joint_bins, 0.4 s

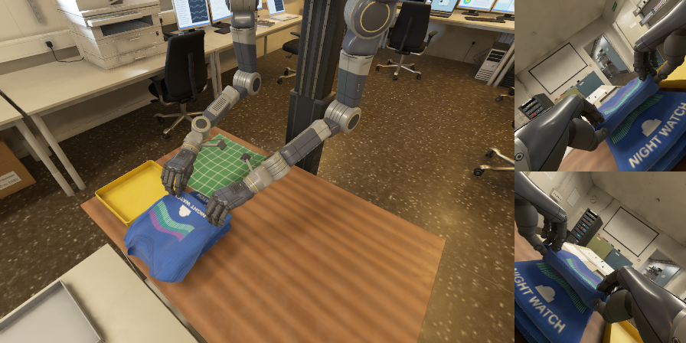R joints -45 1 38 74 64 -13 -69, 546 -94 904, 50 18 -85, 80 29 53, 1, tips 15 43 121, 22 59 125, 4 60 124, -12 56 121, -28 57 109. L joints -55 1 42 73 45 -8 -47, 544 67 905, 50 -17 -85, -81 26 -53, 2, tips 16 -41 123, 20 -59 126, 4 -57 126, -12 -52 122, -28 -53 109. Torso joints 763. Base. Camera 825 450 1514, -58 -46 -68, -63 78 1

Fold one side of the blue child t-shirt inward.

123 116 122 130 154 138 111 0 128 128 128 128 128 128 128 128 128 128 128 128 128 128 128 120 115 121 129 130 144 138 0 128 128 128 128 128 128 128 128 128 128 128 128 128 128 128 128 128 128 128
